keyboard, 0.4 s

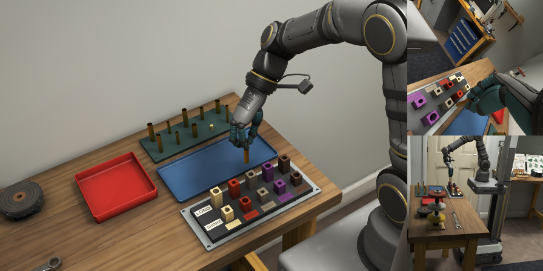R 30 709 764, -3 100 0, -74 -2 -67, 5, tips 13 30 105, 20 47 105, 6 47 105. Base. Camera 1673, -6 67 74, 100 8 0

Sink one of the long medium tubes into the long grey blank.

> d2 f12 s7 q1 x4
